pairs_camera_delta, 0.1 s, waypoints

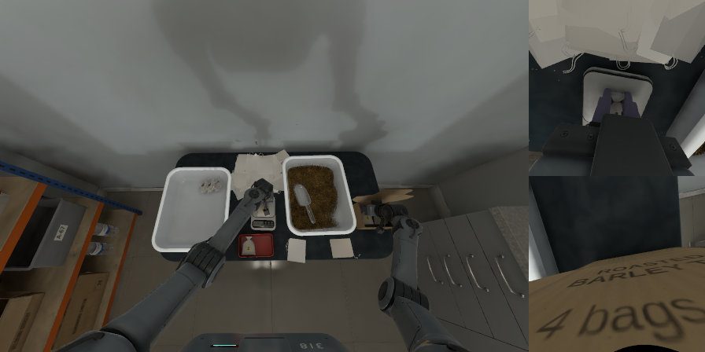R 533 172 930, -1 10 99, 100 -1 1, 36. L -4 137 947, 0 40 91, 100 2 -1, 23. Base. Head 0 66. Camera 962, 0 -41 -91

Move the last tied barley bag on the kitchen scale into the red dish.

R: position x=+0 y=+0 z=-1 rotation rx=+0.0 ry=+0.1 rz=+0.0 | L: position x=+0 y=+0 z=-1 rotation rx=+0.2 ry=-0.2 rz=+0.1 grip=-15 | base forward=+0 left=+0 turn_left=+0.0 | head pan=+0.1 tilt=+0.0
